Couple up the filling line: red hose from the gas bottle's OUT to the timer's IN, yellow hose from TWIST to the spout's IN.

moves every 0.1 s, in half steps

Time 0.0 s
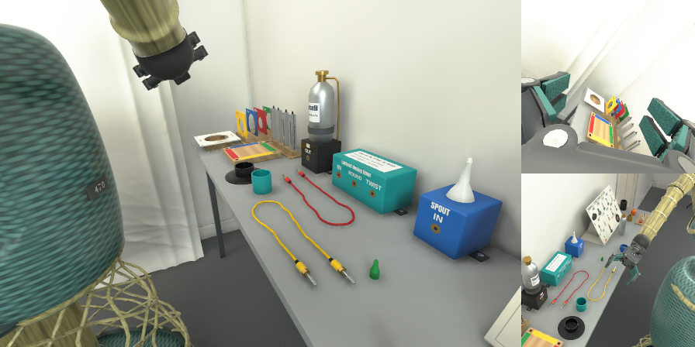C523 R447497416474507596587459527112e463431258

R500500500500500500460
R503500501497500495460
R507498503492500488460
R512498507485500477460
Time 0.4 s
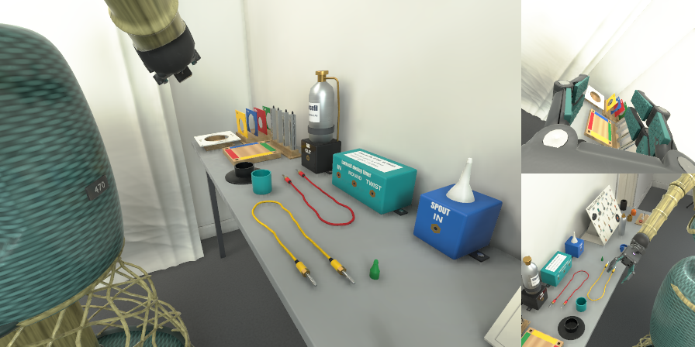C523 R448497416474512596585455528065e461430258

R519498507477500465473
R523496506472498458500
R525496510469496453500e403414545
R527496511467492450500e387406565
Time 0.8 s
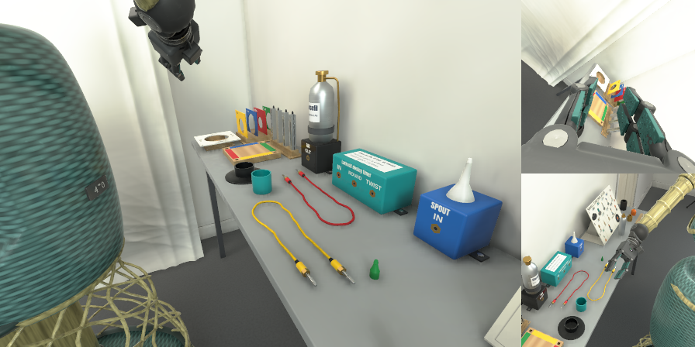C523 R453496418480539590566437541044e446416263

R531496511464490449500e375406583
R530498509463488448500e377416593
R533500510463484448500e391434596
R535504510461480449500e416452591
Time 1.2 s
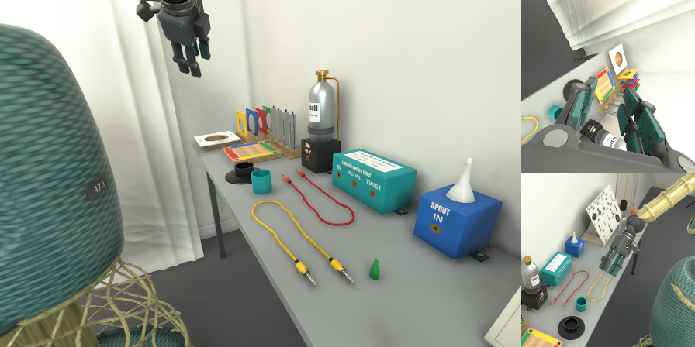C523 R460496420492566574534432565044e422399281

R538510511463476450500e444468582
R538516511465470451500e474482573
R541522511467464454500e499492560
R544526512470462455500e524500551
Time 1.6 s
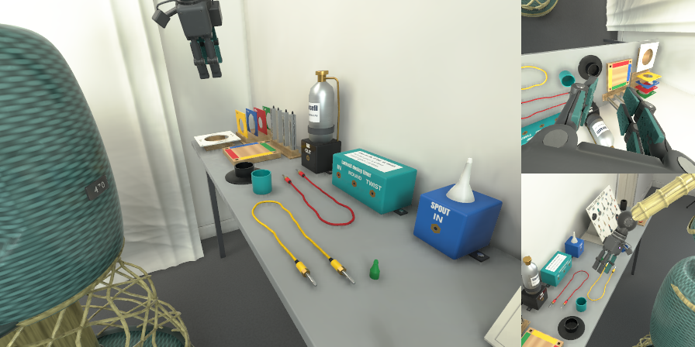C523 R469499422503583555494445583044e416395296

R547532512472458458500e530504550
R545538514475454459500e527504556
R545544514477452462500
R546548515480450466500
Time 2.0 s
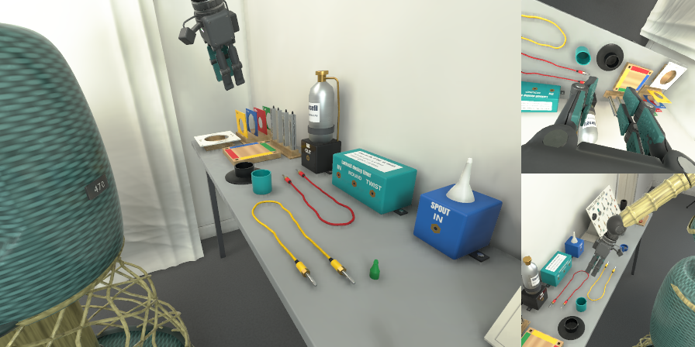C523 R479508424512590542451468581044e423396306

R549556513482448469500
R550560515484446468500
R549564516483446471500
R546572515481446472500
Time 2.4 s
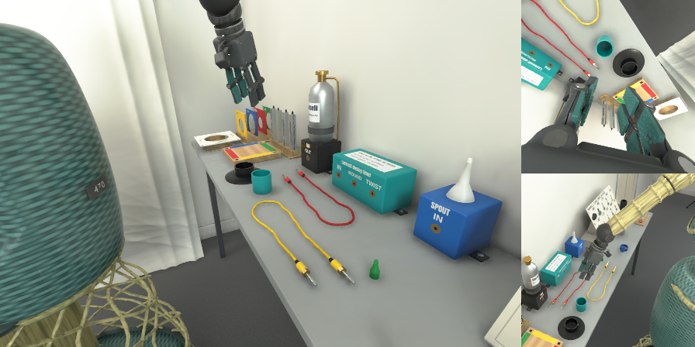C523 R490521428516592536418492557044e436401315

R548580514481446472500
R549586513482446473500
R548594514482446473500
R548602514481446474500
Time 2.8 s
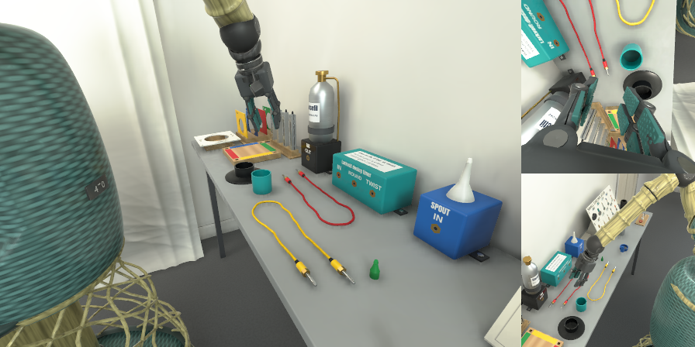C523 R501540431521593531403515519044e449409327

R545610514479446475500e557552568
R542606513481450479500
R537596509485458481500
R529578507487468484500
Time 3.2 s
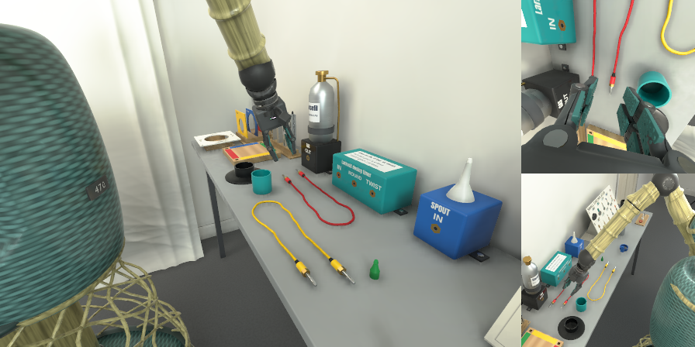C523 R510561433524593526406529482044e461420340

R518556505491478489500e528534532
R511536502494486494500e530528506
R506516498498494497500e514512500
Re501502502
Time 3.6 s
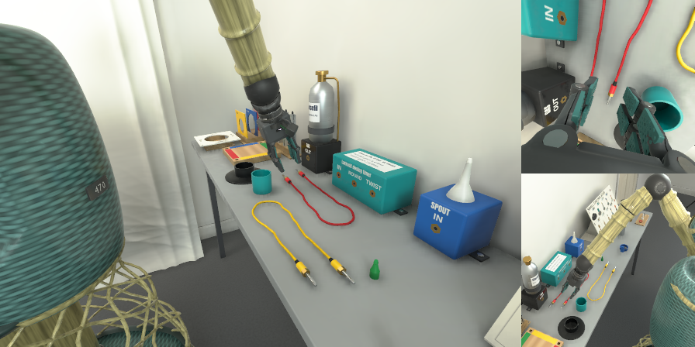C523 R512568434525593525409532472044e466426344

hold
hold
R503508501496500505488
R505516504491500511500
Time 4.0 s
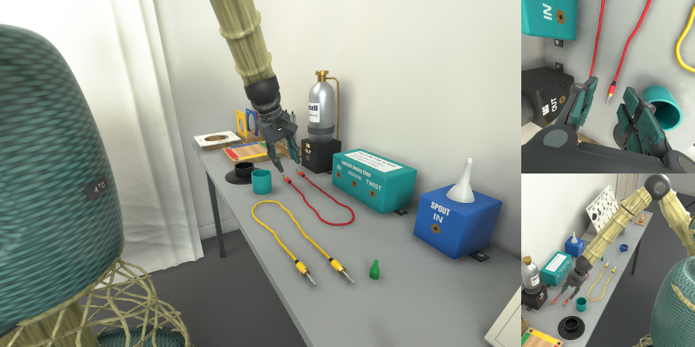C523 R512569434523595523409529472039e468427343

R509526506485502517500
R508534509478502522500
R507542510476500525500
R508546512474500527500
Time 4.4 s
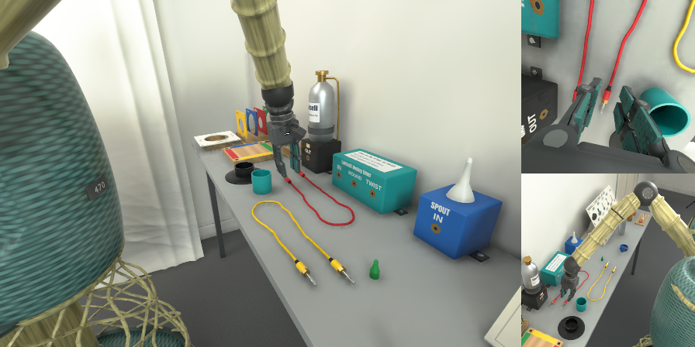C523 R514576436507599507405509469032e481441342

R507546507482500519500
R502544506491500511500
R498534501
R500526500
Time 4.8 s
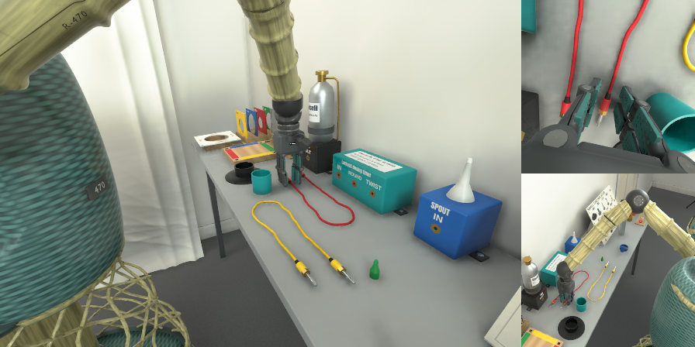C523 R515585437499600500405500469032e488453346

R502514499
R500504500
R500504500500500500468
hold
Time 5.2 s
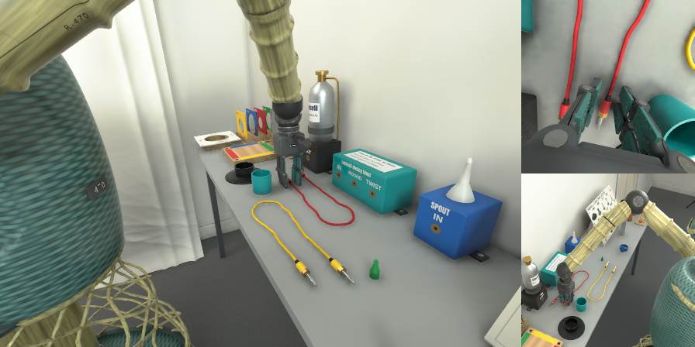C523 R515586437500600500405500469025e488453347

hold
hold
hold
hold
hold
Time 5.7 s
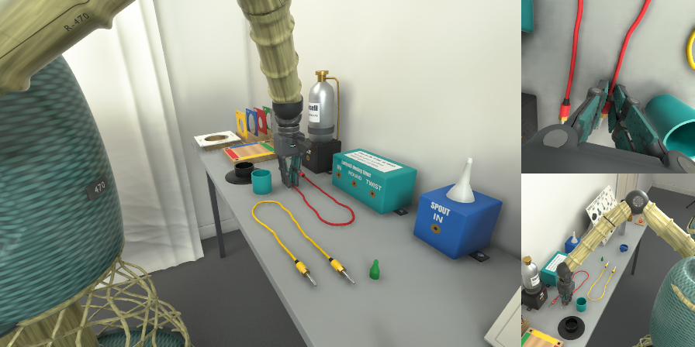C523 R515586437500600500405500469012e488453347

hold
R505490489501500497500
R515474478502502496500
R523452463504504495500
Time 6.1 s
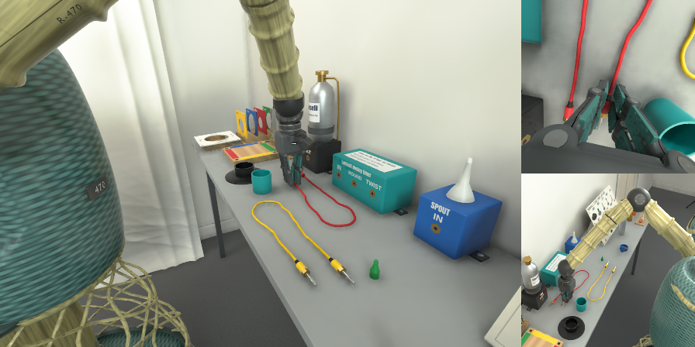C523 R517582433502600501405502470012e487451344

R530438451504504495500e491458439
R531426441506506494500e483450427
R527422436506510494500e475444426
R520418432504514492500e465438425
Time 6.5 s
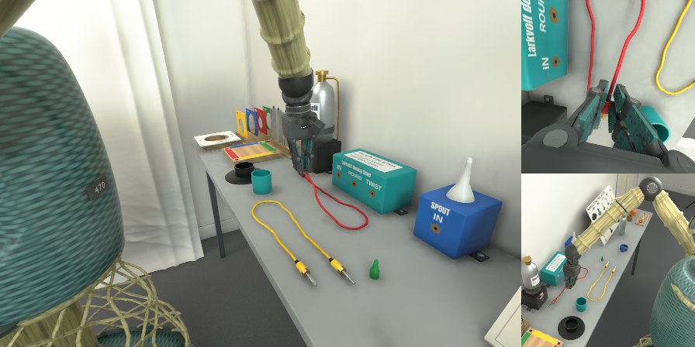C523 R523566421507600505403508476012e483440330

R510414428504518492500
R501414425506522494500
R493414423504526495500
R482416421504530495500
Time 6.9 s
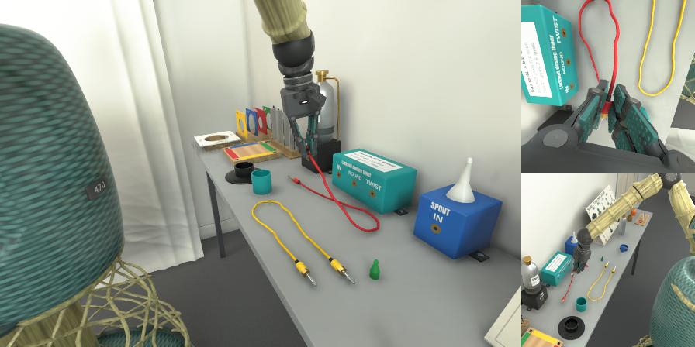C523 R523550406512599508401513491012e471425314

R473416419507532496500e421432428
R466414419507534496500e413436423
R465414418508536497500
R460414421509542499500
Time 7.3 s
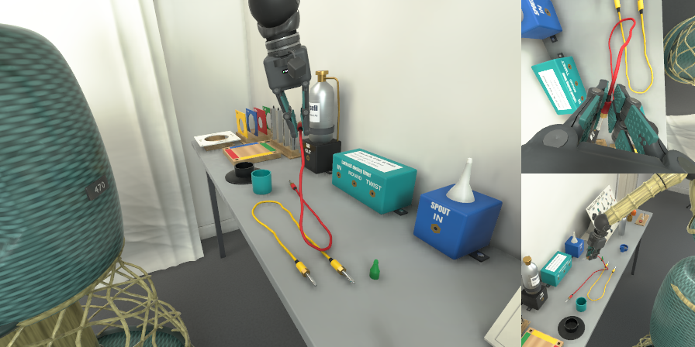C523 R515530387519598510404517521012e452411298

R457414428512546499500
R453424447517550503500
R454440473523554509500
R458468516527556516500
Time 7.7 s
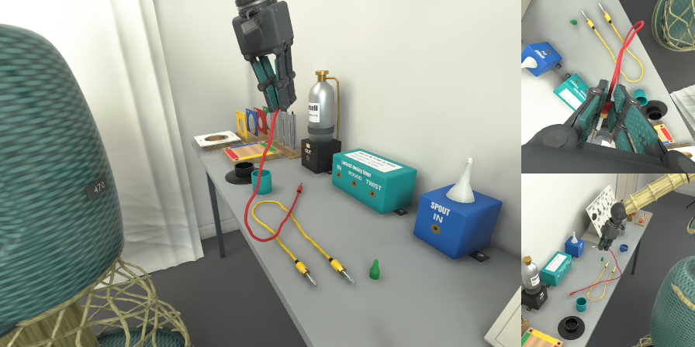C523 R505515378521596517418508557012e431401286

R464496558529554522500
R473524590528546525500e532504541
R481542609528540527500e559516552
R486554613527532526500e571524561
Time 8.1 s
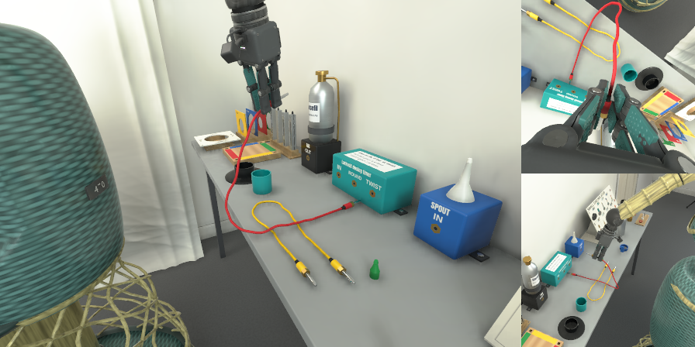C523 R500521397511595530443481580012e434401294

R488556613524528525500e577532562
R490558612521524525500e583538560
R495560609520522523500
R501564603517518522500
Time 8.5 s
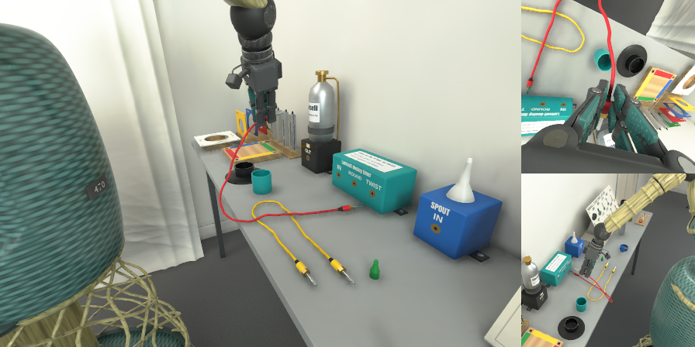C523 R498533420502591542463462584012e450408308

R506570597514514522500
R512576588512510521500
R518578579509506518500
R524580568507500514500
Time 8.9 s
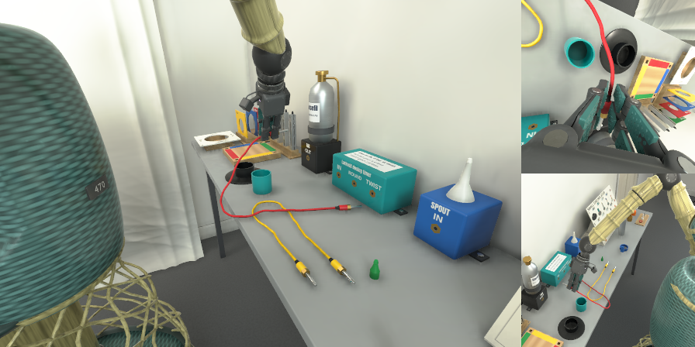C523 R501549438492587548474451584012e469423321

R528580561505498511500
R532582553504496509500
R534582545503492505500
R536580536502490503500
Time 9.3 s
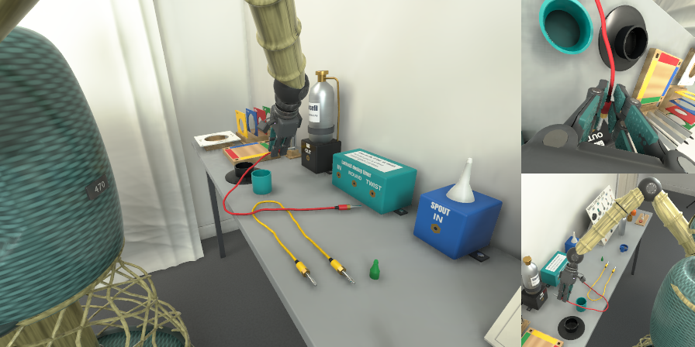C523 R508566448484585549474448581012e484441330

R534572530499490503500
R527556523499492503500
R517538515500494500500
R509518506
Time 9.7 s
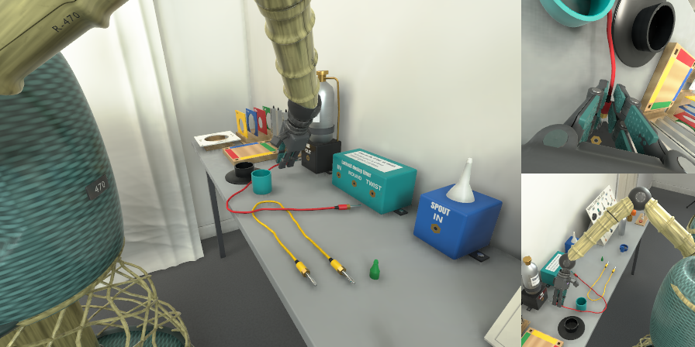C523 R513577453479585548470448580012e492454335

hold
R500500500
hold
hold
hold
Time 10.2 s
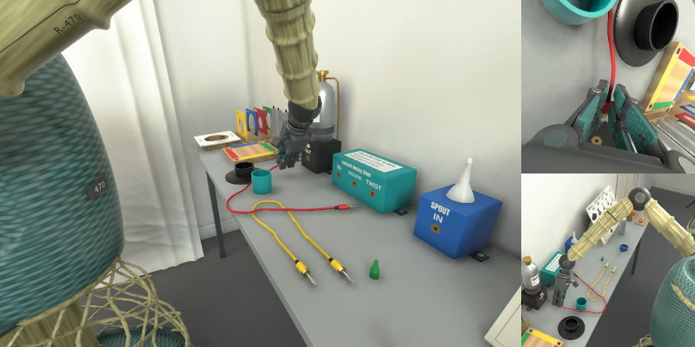C523 R513577453480585548470448580012e492455335

hold
hold
hold
R501500502
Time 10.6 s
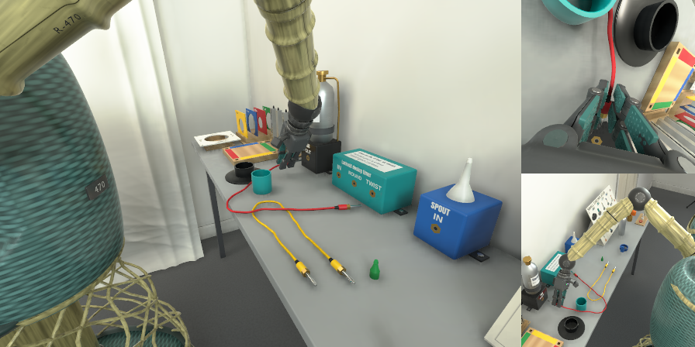C523 R513577453480585548470448580012e492455335

R509498506
R518498512501500502500e508516502
R523498516e509520503
R523500513e507516507
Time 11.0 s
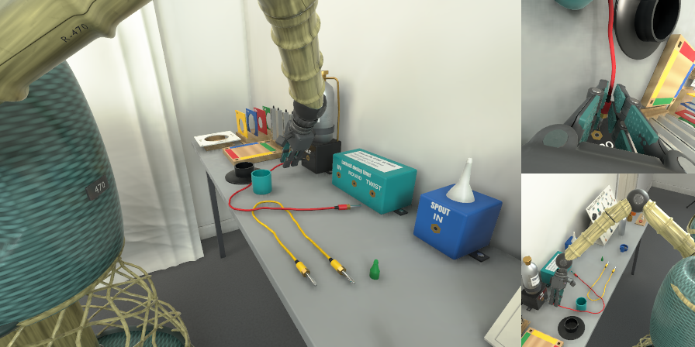C523 R517577455479585548470448580012e494458336

R521498510500502500500e504510507
R518498510e504510507
R520500508e504512507
R523500509e506514506
